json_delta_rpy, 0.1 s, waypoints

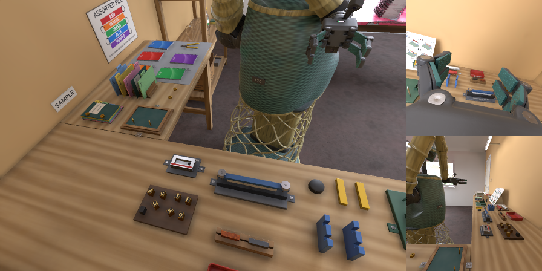R 327 258 347, 94 33 -8, 32 -95 -3, 97. Camera 896 328 612, -48 -47 -74, -64 77 -8

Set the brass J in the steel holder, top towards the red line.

{"arm": {"position": {"x": 10.4, "y": -4.4, "z": -4.1}, "rotation": {"roll": -0.1, "pitch": 1.0, "yaw": -0.1}, "grip": 0.87}}
